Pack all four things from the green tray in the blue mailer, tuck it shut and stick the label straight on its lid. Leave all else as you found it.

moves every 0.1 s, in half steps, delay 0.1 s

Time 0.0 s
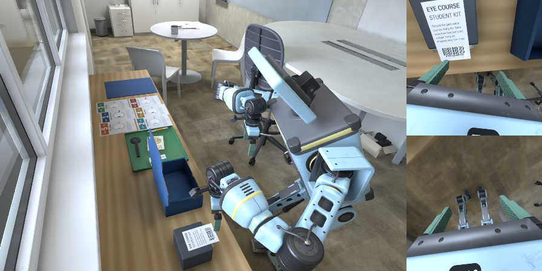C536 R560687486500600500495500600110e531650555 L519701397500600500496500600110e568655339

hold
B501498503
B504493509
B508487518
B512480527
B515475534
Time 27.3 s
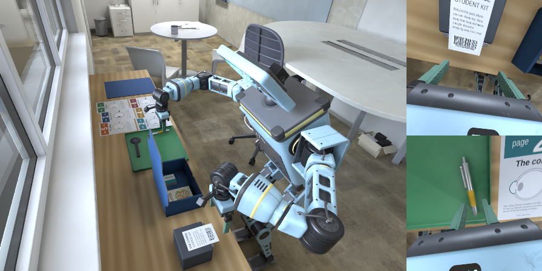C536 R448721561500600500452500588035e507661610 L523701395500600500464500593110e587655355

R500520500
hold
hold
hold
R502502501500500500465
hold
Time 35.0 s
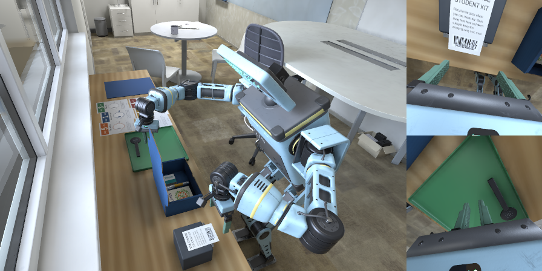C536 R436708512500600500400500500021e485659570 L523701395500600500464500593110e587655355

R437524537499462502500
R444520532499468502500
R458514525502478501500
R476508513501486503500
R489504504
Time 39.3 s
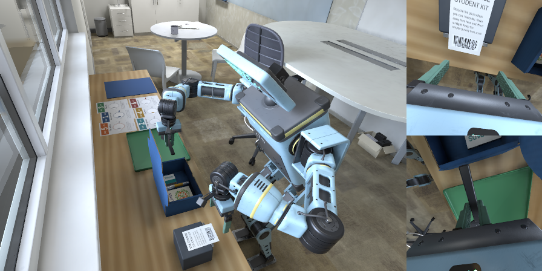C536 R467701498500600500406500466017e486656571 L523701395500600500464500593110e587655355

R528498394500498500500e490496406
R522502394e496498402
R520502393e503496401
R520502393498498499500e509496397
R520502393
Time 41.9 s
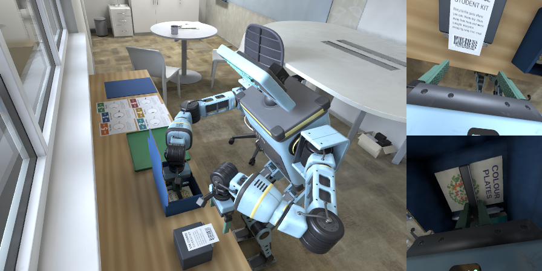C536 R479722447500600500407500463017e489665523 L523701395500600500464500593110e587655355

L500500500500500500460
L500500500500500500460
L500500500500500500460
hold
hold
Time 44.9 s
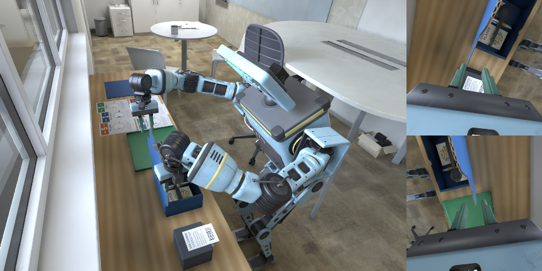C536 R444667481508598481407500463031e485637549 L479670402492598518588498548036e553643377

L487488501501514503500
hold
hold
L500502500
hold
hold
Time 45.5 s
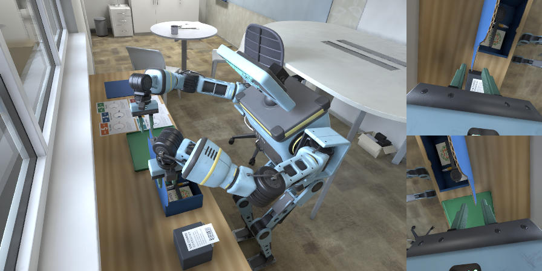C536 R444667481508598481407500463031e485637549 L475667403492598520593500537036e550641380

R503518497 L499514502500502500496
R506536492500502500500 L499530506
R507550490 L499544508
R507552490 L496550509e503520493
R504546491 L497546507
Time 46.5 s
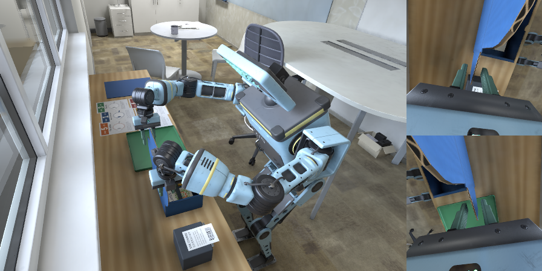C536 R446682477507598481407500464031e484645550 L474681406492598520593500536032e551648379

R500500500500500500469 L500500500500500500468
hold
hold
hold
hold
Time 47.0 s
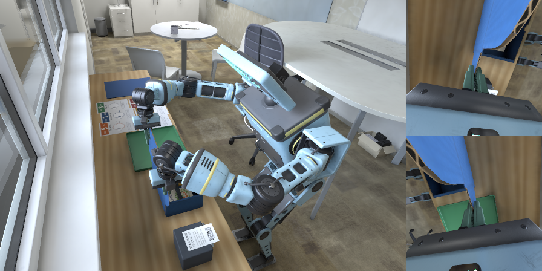C536 R446682477507598481407500464003e484645550 L474681406492598520593500536003e551648379

hold
hold
R504500502500508500500 L504500502498492499500
R507500503500518500500 L505500502498482499500
R510500502500528500500 L509500504500472500500
R513500501500534500500e503494523 L513500506501466498500
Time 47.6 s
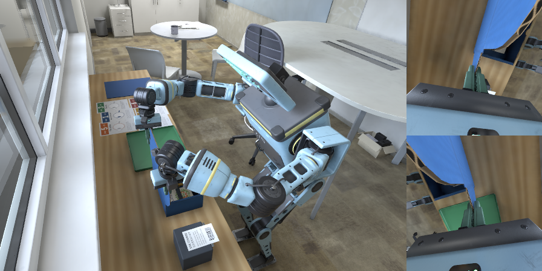C536 R447682478505598480404499473002e484645552 L475681406490598519589500545002e552648378

R514500502501538498500 L512500508501464498500
R514500502501538498500 L511500509501462498500
R513500499500538500500 L510500511501462498500
R513500499500538500500 L510500511500462500500
R514500498500538500500 L510500511500462500500
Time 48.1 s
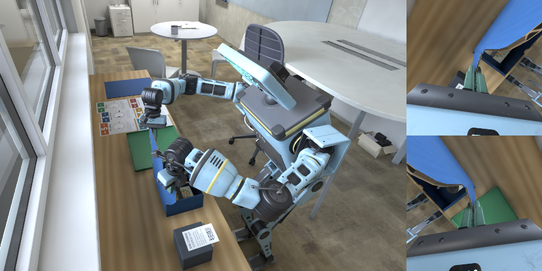C536 R451682478498598479400500508002e484644557 L478681408484598515568500573002e555649374

R517500497499538502500 L509500513500462500500
R517500497499538502500e501488512 L510500516500462500500
R517500497499538502500 L510500516499462502500e504494495
R518500495498538504500 L510502516498462504500e503488497
R516502494496536505500 L510502518500464504500
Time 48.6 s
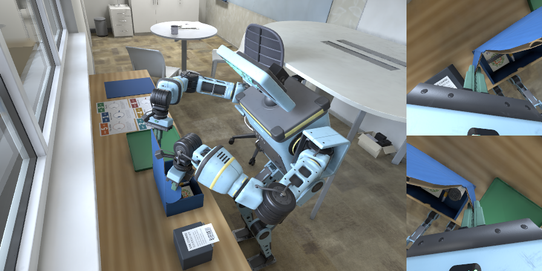C536 R455682478489597480410498543002e485642560 L481681412478597507537502593002e557649372

R519506493495536506500 L510506518499464506500
R519504493494536508500 L510504518499464508500
R519504493494536508500 L511506518500464509500
R519504493491536509500 L511506520500464509500
R521506492491534511500 L509508519501466512500
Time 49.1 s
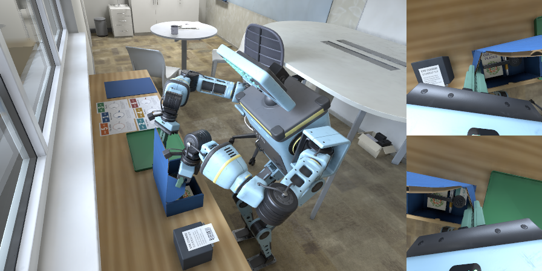C536 R460683476475595482430496572002e485641562 L484682416469595496502504600002e559649371

R519506491491534511500 L509508519501466513500
R519508491489534510500 L511510520502468514500
R519510491488532512500 L511512520502468514500e497500503
R520512494486528516500 L511514518501470518500
R522516495485526519500 L514518517501476522500
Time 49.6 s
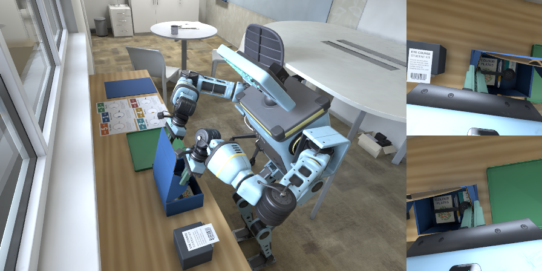C536 R466685475459590482458499591002e485641561 L487684421457589485469502595002e558649371

R523520497484520526500 L517524516497482527500
R523524502485510528500 L520528514493488530500
R524528506488504532500e499514502 L521532512490496531500
R524532506488500532500 L522534510488500532500
R520534505490500533500 L520536509488500532500
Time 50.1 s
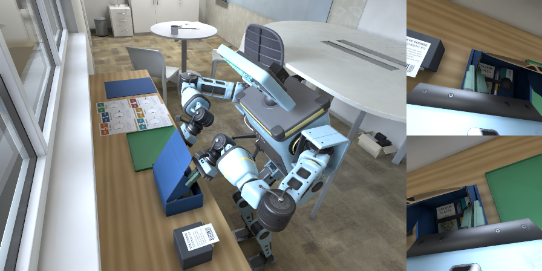C536 R472691475434571476470504595002e484645561 L492690425435571473458496591002e559654370

R517534506490500531500 L518536508487500529500
R512528503493498525500 L513530506490502522500
R510520502495498515500 L508522506493502515500e498518504
R506510501499500506500 L505514504e497506503
R503504499502500501500
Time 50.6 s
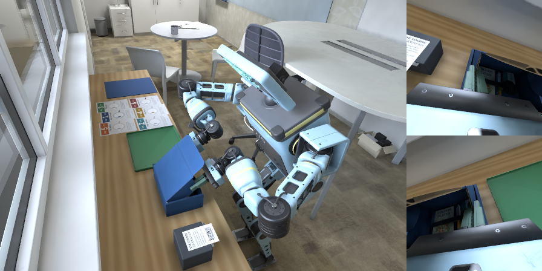C536 R475698477420552470468506595002e484653559 L495696426421552467459494591002e560663370

hold
R501502498
R501502498503498499540
R501502498503498499540
R500502500503500499536
Re500490496
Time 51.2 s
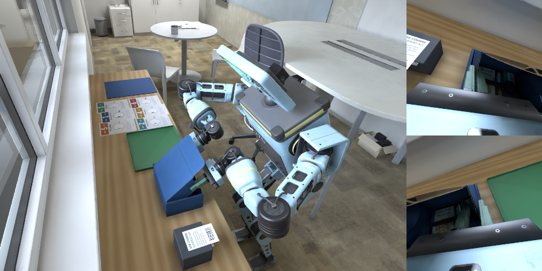C536 R476698476420551470468505595029e484654559 L495697426420551467459494591002e560663370

L501504503499500497500
hold
R502498501
R516488507502498495500 L500504500
R529480518506496492500
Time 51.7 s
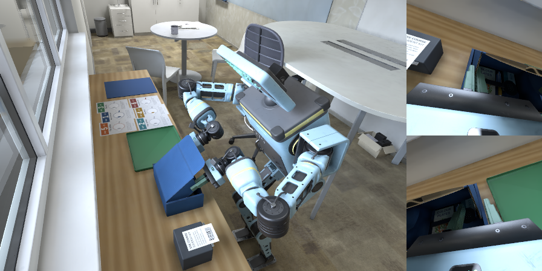C536 R476698477420552470468505595044e484653559 L495697426420551467459495591002e559663371

R520480538509496489500
R501482555508498486500
R484482565507498484500e521474591
R472478562508498482500e526472593
R473464545511500476500e522464567
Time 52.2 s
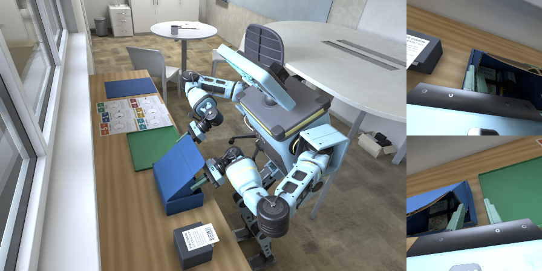C536 R478692490428564472465502594044e486647572 L495697427420551467459495591002e559662371

R482450520514500469500e518454532 Le502502496
R486438507515498467500e514446508
R492438503514498465500
R494438499514498465500
R497444492515498463500
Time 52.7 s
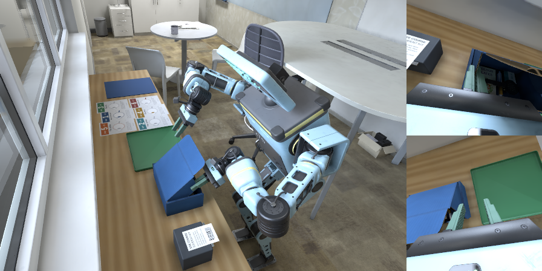C536 R473677495451585481465501594044e491636582 L496697427420551467459495591002e559663371

R506450472514498465500
R519460449513498466500
R530478424513500471500
R537494405512500474500e490478386
R541502400511500476500
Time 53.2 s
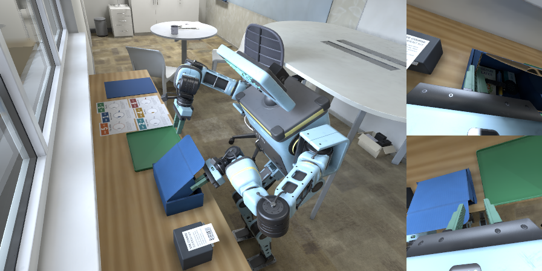C536 R476667484477597491463500593044e488628564 L496697427420551467459495591002e559663371

R542504403508500477500
R547514411506500481500 L499504497
R549522426505500485500
R543522445505500489500
R532520464502500495500e508506464
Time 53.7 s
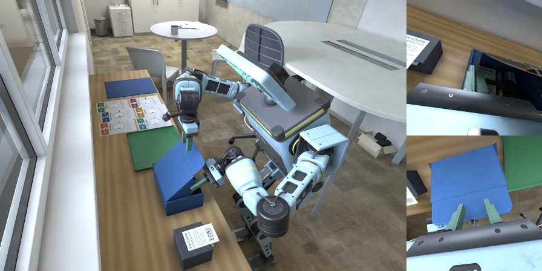C536 R490670458498600500463500593044e489628535 L496697427420551467459495591002e559662371

R516512483e505498485
R506504496
hold
R498500499
L499504497501500498528
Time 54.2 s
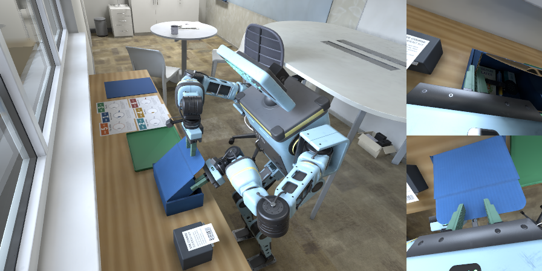C536 R493672454499600500463500593044e490628530 L496697427420551467459495591002e559663371

hold
hold
hold
L502498501501500498500
L517488506501502494500
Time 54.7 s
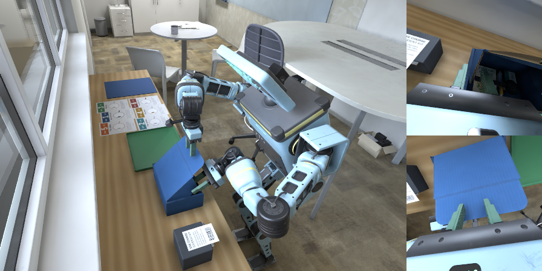C536 R493672454499600500463500593044e490628530 L495698426421552467459495591030e560663370

R500500500501500498500 L534478507500504489500
L541478488503508488500
L537484462506512487500
L527490440510516487500e603476437
R504504502 L516496430512518488500e620476438
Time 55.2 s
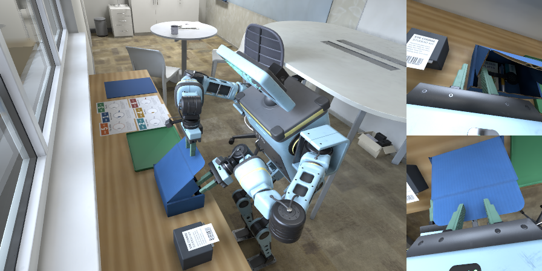C536 R493672454500600500463500593044e490628530 L504693422424561475466496594031e567659364

R515518507498500504500 L502500448513522486500
R527536512497500507500 L488502468516526485500
R540558518497500512500 L479502479516528483500
R550578520495500515500 L475500482516528483500
R549598522495500520500 L472496481518526484500
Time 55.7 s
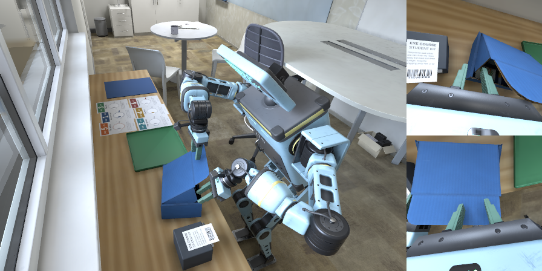C536 R500680457493600496464501593044e489630533 L503694412432573502488487598030e591655354

R538596517492500523500e496520500 L474502484519528482500
R528590511494500519500 L474502484519528482500
R517582506494500517500 L475500487518528484500
R507574503494500517500 L476502489518528484500e474496508
R499566502495498515500 L477504492516530483500
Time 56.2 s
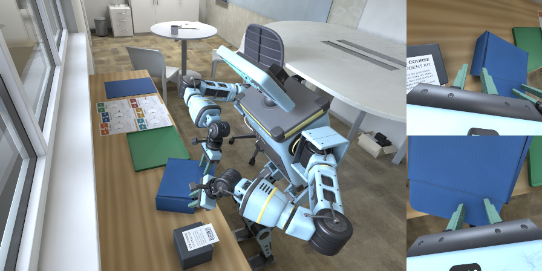C536 R508703460476597491464500593044e487637533 L496694408446579529509471595030e592654353

R492558499494498513500 L476504494516530483500
R490562498496500505500 L474510495517528481500
R493504497500500500500 L495504498499498502500
hold
L506494501496494505500
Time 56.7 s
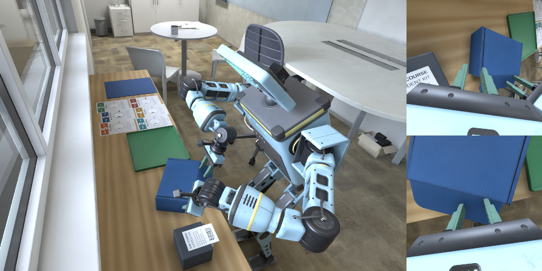C536 R508707460462592490463495593044e489637528 L492695406462580546522459589030e585655356

R500508500495500496500
hold
R498506499
R498504499 L500502500
R500502500
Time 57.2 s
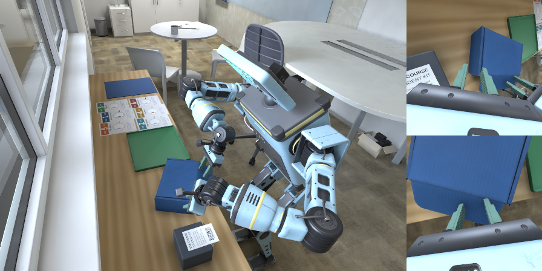C536 R507707460463592488463497593044e488638529 L493694406459580543520462590030e587654355

R500500500
R498500499
R498500499
R498500499
R498500499
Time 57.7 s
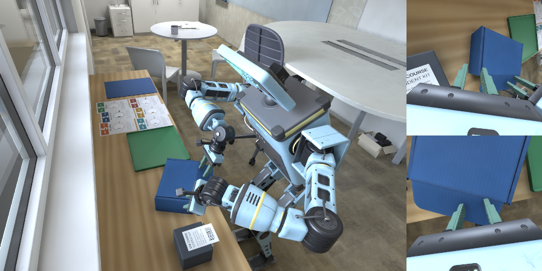C536 R508706460463592488463498593044e488637530 L493694406459580543520462590030e587654355

hold
R496488498
R494472499
R488450501
R486436502e505462518
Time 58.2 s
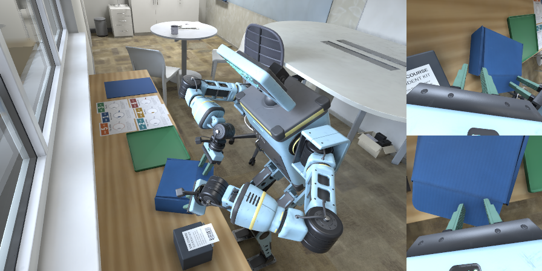C536 R507703460464592488463498593044e488636531 L493694406459580543520462590030e587654355

R484428502e507458519
R487428501e507462519
R493444501e508468512
R496460500e506478507
R498478499
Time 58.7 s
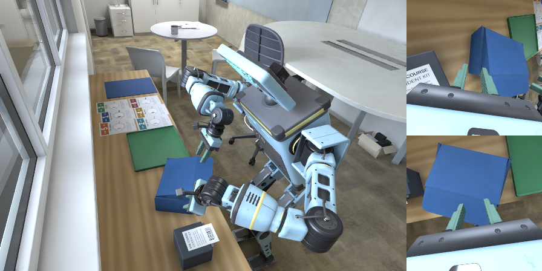C536 R504685460464592488463498593044e490626535 L493694406459580543520462590030e587654355

R500494500
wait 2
B500501499
B500505494
B500511487
B500518480
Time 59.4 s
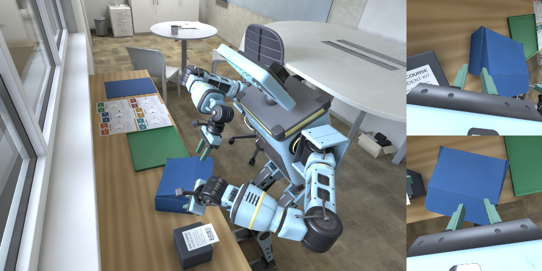C536 R503683460464592488464498593044e491625536 L492694407460581544521462590030e586654355

B500523474
B500528469
B500531466
B501533463
L501500498 B501534462
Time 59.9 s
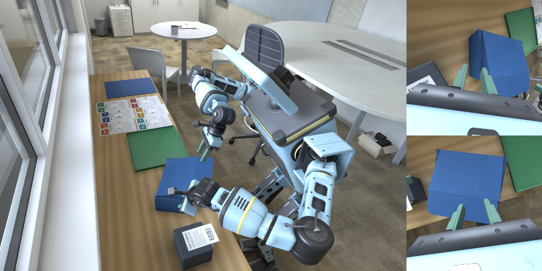C536 R504683459463592492474498597044e499625535 L488694406465581548530462587030e575654345

B501533462
B500531465
B500528468
B500523473
B500518479
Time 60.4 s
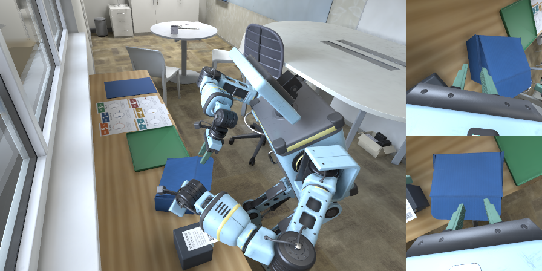C536 R505683456462592497486498599044e511625533 L482694406471580552541462583030e560654334

B500512486
B500506494
hold
hold
hold
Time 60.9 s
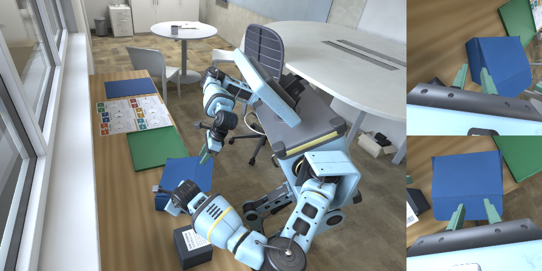C536 R505683455462592499492498600044e515625532 L480694407474580553546462580030e554654331

hold
hold
R511500495499504494500 L491502509503506496500
R524498489500506488500 L479506519503514492500
R528498484500508486500 L468510528504522486500
